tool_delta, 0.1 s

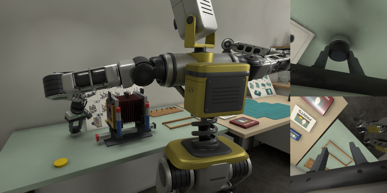R 461 158 975, 0 100 0, -13 0 -99, 54. L -402 409 885, -27 94 21, -62 0 -78, 45. Base. Camera 450, 0 24 97, 100 1 0

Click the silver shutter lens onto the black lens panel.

R500500500 L493500475501503497490 B500500500
